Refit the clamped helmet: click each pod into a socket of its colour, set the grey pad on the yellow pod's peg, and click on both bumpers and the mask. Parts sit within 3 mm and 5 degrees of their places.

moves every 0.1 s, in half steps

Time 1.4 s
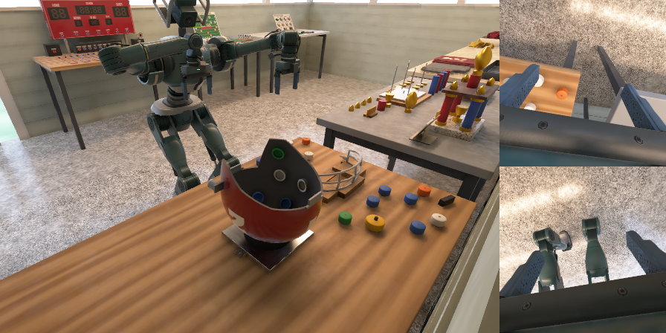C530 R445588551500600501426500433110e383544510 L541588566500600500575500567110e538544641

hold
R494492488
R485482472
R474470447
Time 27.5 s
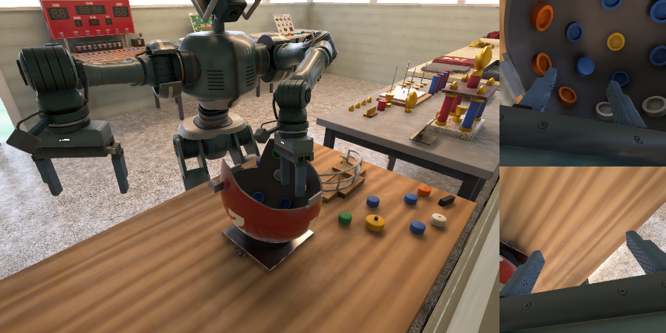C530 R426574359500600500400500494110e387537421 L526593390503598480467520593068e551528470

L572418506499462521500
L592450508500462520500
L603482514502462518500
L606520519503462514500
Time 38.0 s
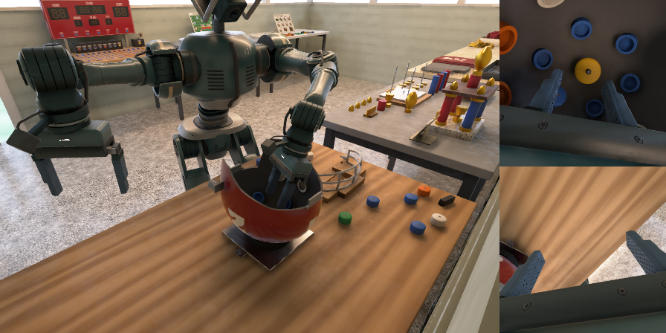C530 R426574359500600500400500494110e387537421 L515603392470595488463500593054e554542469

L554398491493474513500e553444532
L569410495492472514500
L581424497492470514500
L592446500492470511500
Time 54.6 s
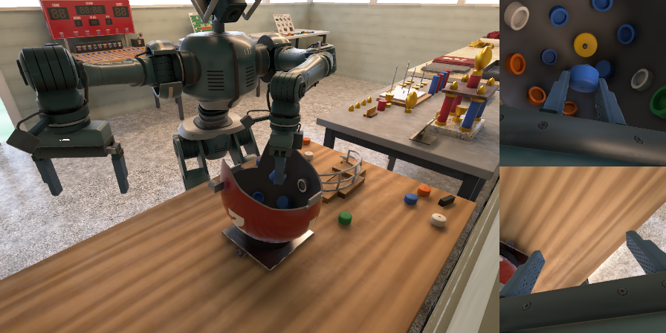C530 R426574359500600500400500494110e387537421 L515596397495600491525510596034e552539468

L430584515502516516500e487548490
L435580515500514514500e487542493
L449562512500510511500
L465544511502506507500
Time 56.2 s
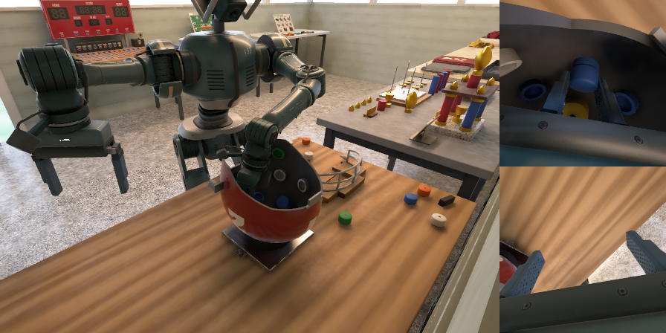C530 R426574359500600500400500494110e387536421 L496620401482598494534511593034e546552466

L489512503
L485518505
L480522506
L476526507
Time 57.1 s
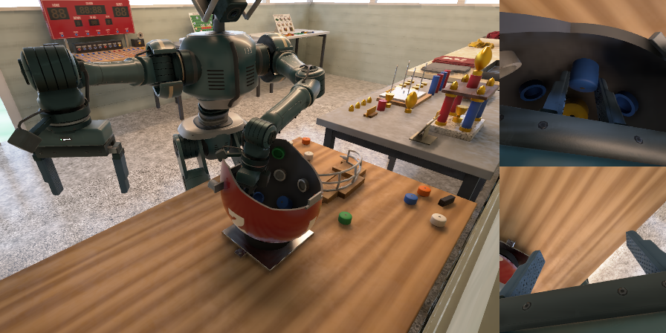C530 R426574359500600500400500494110e387537421 L495620401483598494534512593034e545552466

L496506501
L500500500
L500498500
L500498500
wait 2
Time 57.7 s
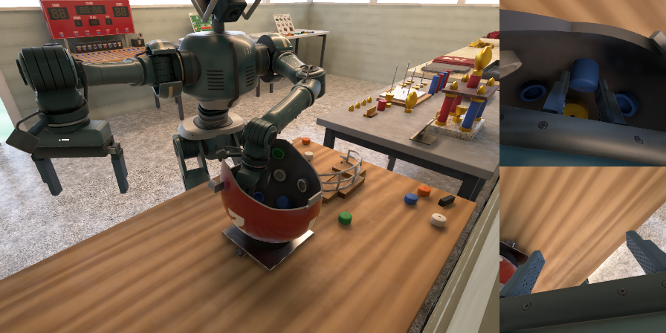C530 R426574359500600500400500494110e387536421 L495620401482598494534511593034e546552466

L500498500500502500510
L499498499500500500506
hold
L499502501
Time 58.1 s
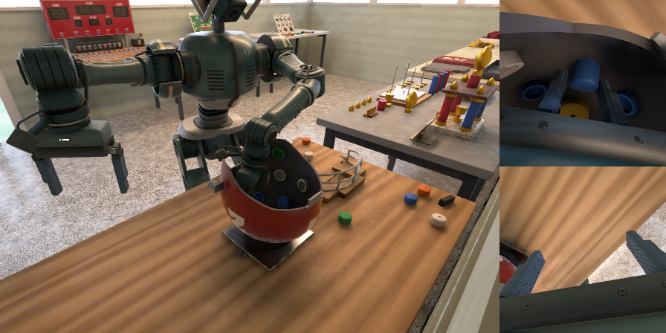C530 R426574359500600500400500494110e387536421 L495620401482598494534512593040e545552466

hold
hold
hold
hold
R513506518503500500460 L511488497
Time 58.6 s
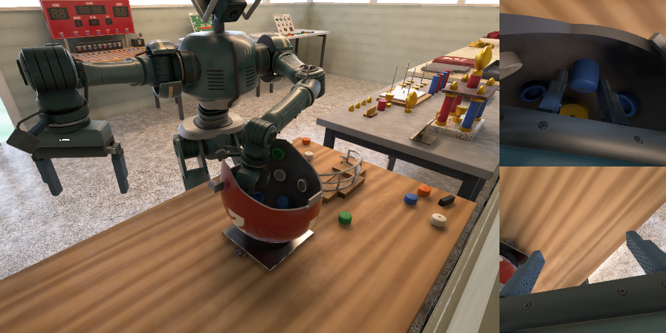C530 R427574359500600501400500494110e387536421 L495620401482598494534511593040e545552466

R529512539507498501460 L524474495
R546518564510496501460 L532462492500498500500
R561524584514494503460 L539452488500494500500
R565528594517492503464 L548436485499490499500
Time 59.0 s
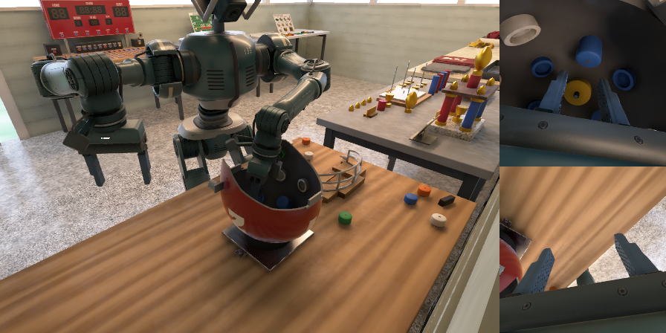C530 R438579375498600509401499490077e386538421 L503610399483598494531512594040e549548467

R570530598516492501500 L559420485499486499500
R571530599516494501500 L563412489499482499500
R571528599516494501500 L564412495500480497500
R570528601518494501500e524500487 L569414503500478497500
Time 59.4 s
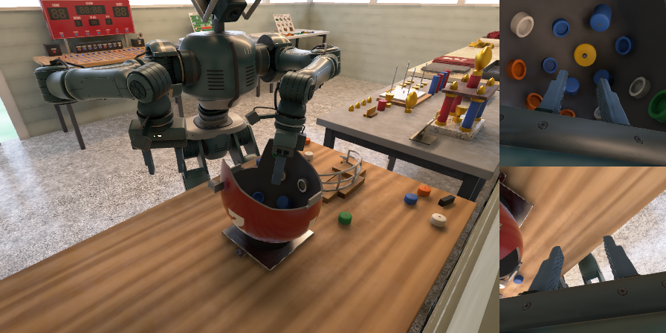C530 R453585397496598520401499485055e388541420 L517591397486599491518512598040e556538470

R568530599518494501500 L577418513500476497500
R571530599516494501500 L581430525501476499500
R571530596513494501500 L580444538503478497500
R570530595513494501500 L584460554506478497500
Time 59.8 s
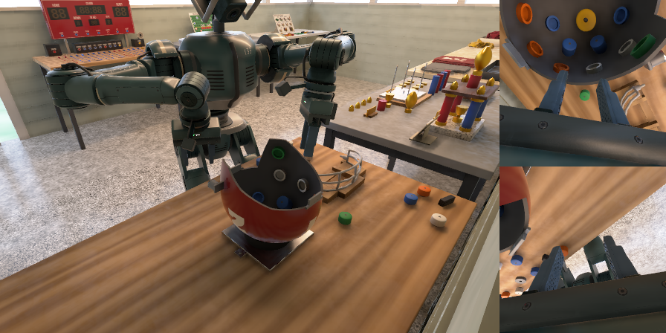C530 R468592418493595531402499480055e396542416 L535577403490599489500511599040e567530477

R571532596516496501500 L590472568506478497500
R570534595516496501500e568512479 L589484575507478498500e572480569
R570536595513498501500 L588490579508478497500
R569538592511498500500 L586496581507480496500
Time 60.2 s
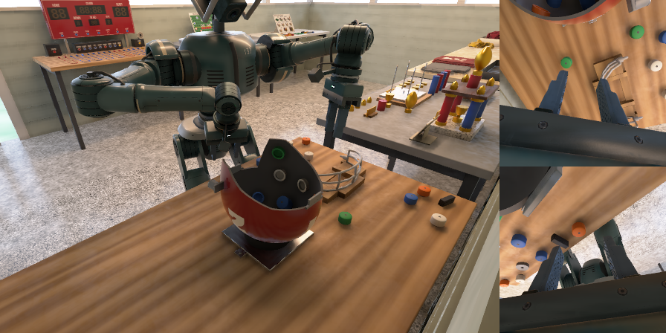C530 R483600440490591540403499478055e411545411 L555573420493599492483506598040e583525492

R569540592511498500500 L585498582507480496500
R569540592511498503500 L583500583508478497500
R568540591511500503500e591528501 L583502583507478498500
R565544591511500500500 L581504583506480497500
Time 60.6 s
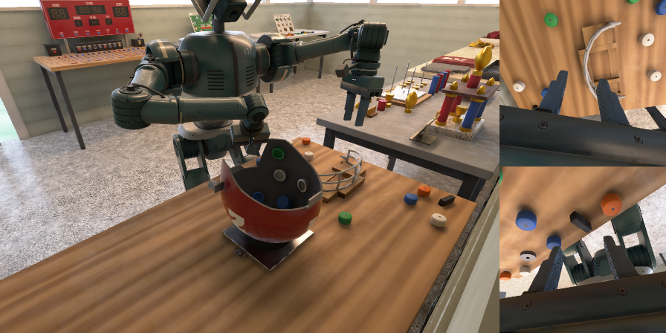C530 R498609460488587548403499476055e431552410 L573573439496600496467503594040e595526511

R562546591511500500500 L579504585507480496500
R558552590510500501500 L578504584507480496500
R549552581508502500500 L571506577506480497500e520510577
R532546562507502501500 L553504560503484497500e512508559
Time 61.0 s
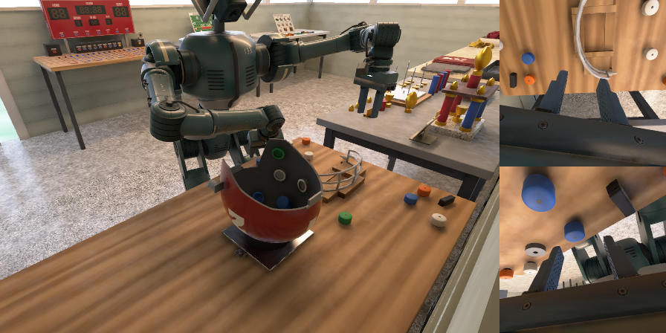C530 R510620479487583554403500476055e449562415 L590574457499600499453500588040e601529529

R516534538504500501500 L535500539501490499500e506504539
R506520517503500500500 L519502518
hold
L500500500501500499500
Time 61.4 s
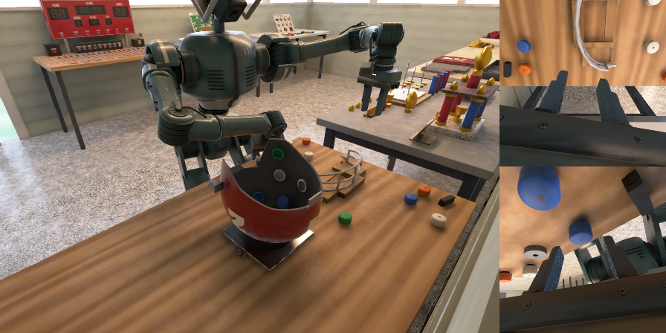C530 R511624483486582556403499477055e453566417 L593574460500600500451500587040e602530534

hold
hold
hold
R500510508
R499522518501500499500
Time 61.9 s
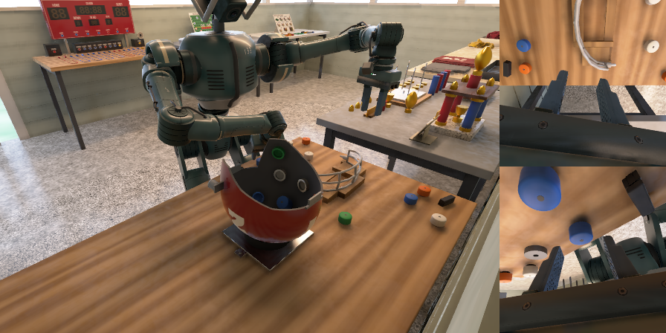C530 R511624483486582555403500477055e453566417 L593574460500600500451500587040e602529534

R499528521
R496532518
R496528516
R496522513
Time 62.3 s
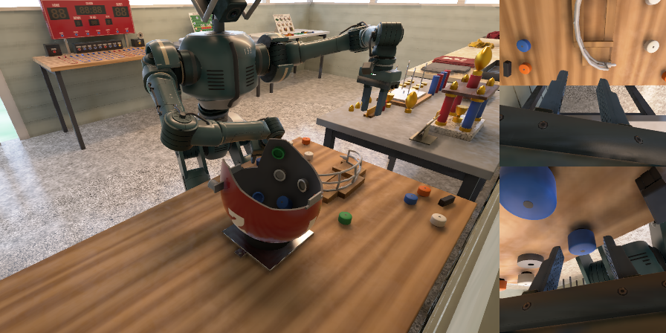C530 R510631488487582556403500477055e454570419 L593574460500600500451500587040e602529534

R499512507
hold
hold
R500500500500500500460
R500500500500500500460
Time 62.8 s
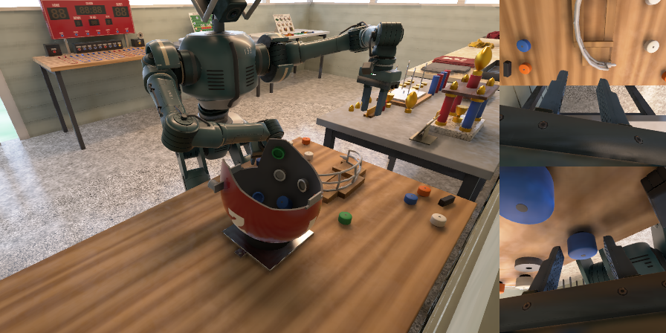C530 R510632488487582556403500477055e455571419 L593574460500600500451500587040e602529534

R500500500500500500460
R500500500500500500460
R500500500500500500463
hold
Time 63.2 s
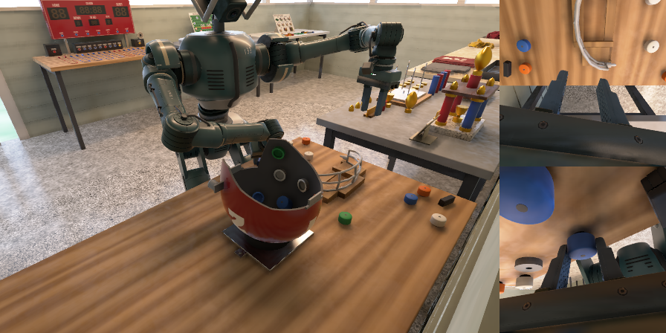C530 R510632488487582556403500477034e455571419 L593574460500600500451500587040e602529534

hold
hold
R500478497499500499500
R498452490497502497500
R497428469493504493500e478444476
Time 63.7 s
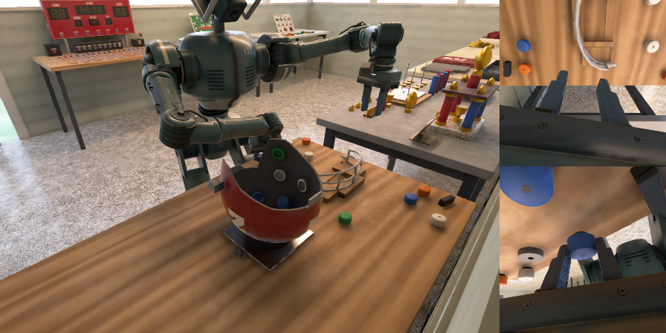C530 R510625487489583555403502478034e454568418 L593574460500600500451500587040e602529534

R493410449490506490500
R490404435487508490500
R487410427487510490500
R487414421487510490500
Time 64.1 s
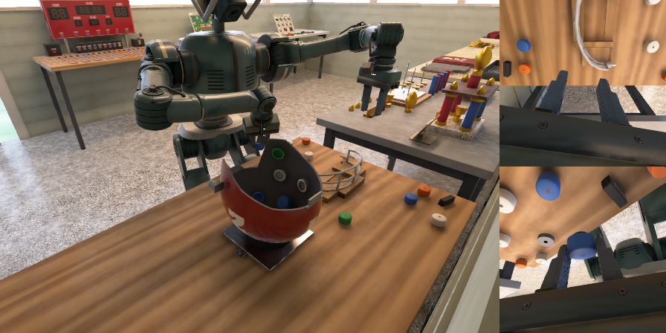C530 R508605472500588547402508484034e443553412 L593574460500600500451500587040e602529534

R487416415487510490500
R486418411487510490500
R486422408487510487500
R486426405487512487500e435458501
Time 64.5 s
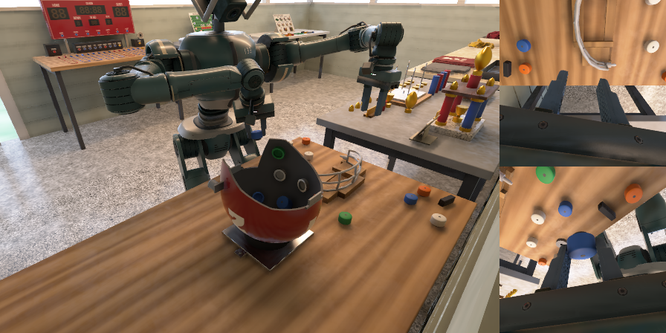C530 R505587452511592537402516491034e428543410 L593574460500600500451500587040e602529534

R486430403486512489500e442458505
R490436396483514489500
R493448393483514489500
R498470390483514492500
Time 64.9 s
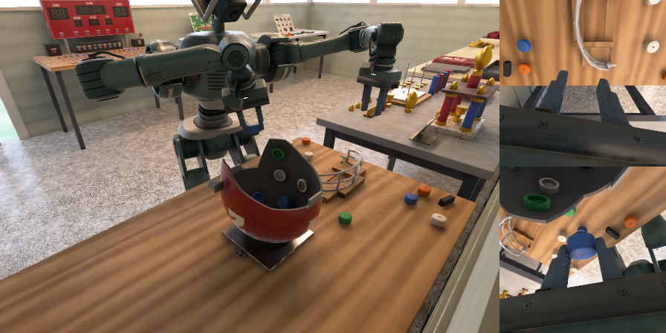C530 R503574429523594524403524498034e417536411 L593574460500600500451500587040e602529534

R507498395483514495500
R518530401482514496500
R525556408483512497500
R531576416484510502500
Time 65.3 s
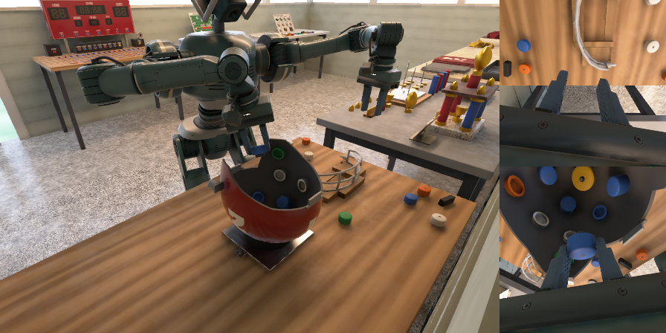C530 R507582407526596510404526505034e417538411 L593574460500600500451500587040e602529534

R534590422483510503500e535524495
R536598429483510503500
R533598432482508502500
R529592439482506502500
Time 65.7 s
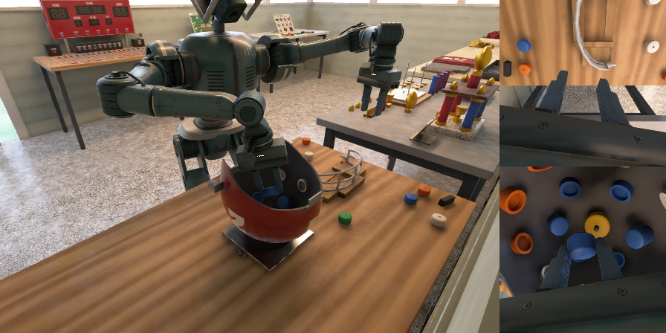C530 R514602391524597496403525508034e426545410 L593574460500600500451500587040e602530534

R522582446483506503500
R516566457484506502500 L500500500
R512546470489504500500
R507526484493502502500
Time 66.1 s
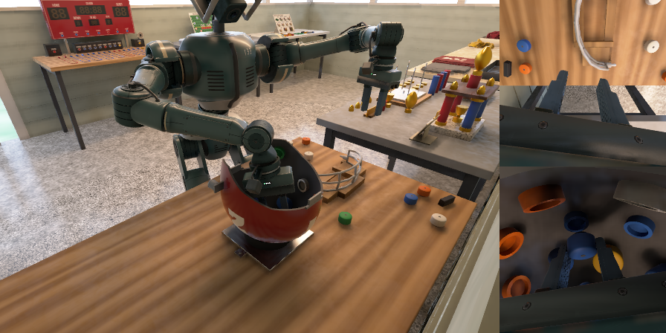C530 R517614382522596486403524510034e432551410 L593574460500600500451500587040e602530534

hold
hold
hold
R504506496501498499500
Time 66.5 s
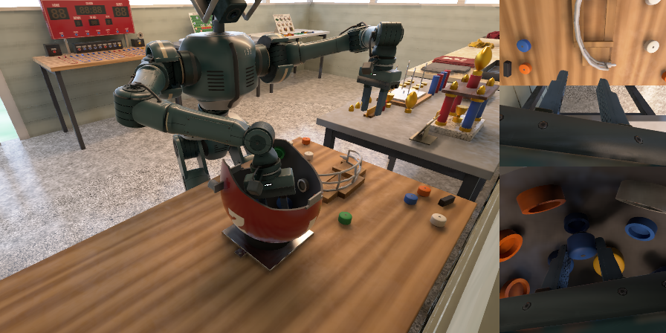C530 R517615382522596485403524509034e433551410 L593574460500600500451500587040e602530534

R508512491501498496500
R506512491
R503508491500500500500
R501508493
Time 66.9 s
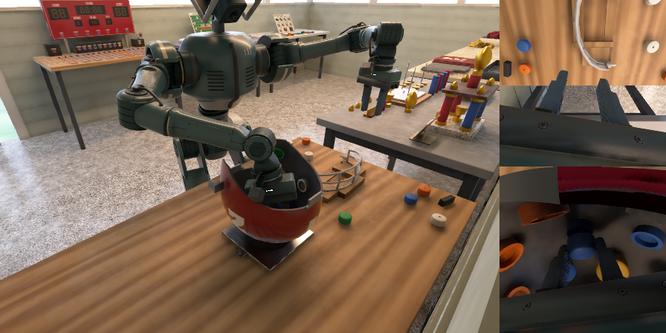C530 R518617380524596486404525509034e434553410 L593574460500600500451500587040e602530534

R501510493
R501510490
R503510489
R503514489
